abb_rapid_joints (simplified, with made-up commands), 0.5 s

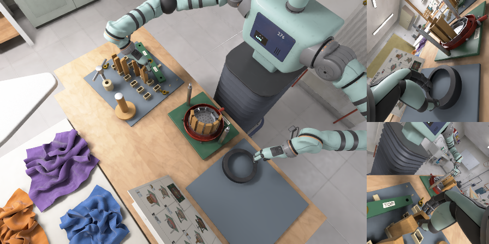R joints 61 56 -39 63 151 -124 -47, 519 -307 121, -1 0 -100, -33 94 0, 20, tips 13 23 105, 20 55 106, 6 56 105. L joints -2 82 -5 130 72 -51 27, 401 324 92, 18 6 -98, -84 53 -12, 26, tips 12 -20 105, 20 -59 105, 5 -58 105. Torso joints 275. Base. Camera 800 266 952, -28 -28 -92, -77 64 4
T_ROB_R: MoveAbsJ [61.0,55.5,-38.7,62.7,150.9,-124.0,-47.4], v10, fine, tool0;
T_ROB_R: g_MoveTo 19.9;
T_ROB_R: Set_thumb [12.9,23.0,104.5];
T_ROB_R: Set_index [20.0,55.4,105.7];
T_ROB_R: Set_middle [5.6,55.6,105.4];
T_ROB_L: MoveAbsJ [-2.0,81.9,-5.1,130.3,72.0,-51.1,26.9], v10, fine, tool0;
T_ROB_L: g_MoveTo 26.4;
T_ROB_L: Set_thumb [12.5,-19.6,104.8];
T_ROB_L: Set_index [20.0,-58.9,105.4];
T_ROB_L: Set_middle [5.4,-58.3,105.4];
Set_torso [275.0];
Set_base [0.0,0.0,0.0];

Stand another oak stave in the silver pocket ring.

T_ROB_R: MoveAbsJ [60.3,54.7,-37.1,62.2,150.2,-125.1,-46.9], v20, fine, tool0;
T_ROB_R: g_MoveTo 10.2;
T_ROB_R: Set_thumb [12.9,29.0,104.5];
T_ROB_R: Set_index [20.0,49.4,105.7];
T_ROB_R: Set_middle [5.6,50.6,105.4];
T_ROB_L: MoveAbsJ [-1.8,81.7,-5.4,130.2,71.9,-51.2,26.9], v10, fine, tool0;
T_ROB_L: g_MoveTo 26.6;
T_ROB_L: Set_thumb [12.6,-19.6,104.9];
T_ROB_L: Set_index [19.9,-58.8,105.5];
Set_torso [276.0];
Set_base [0.0,0.2,0.0];
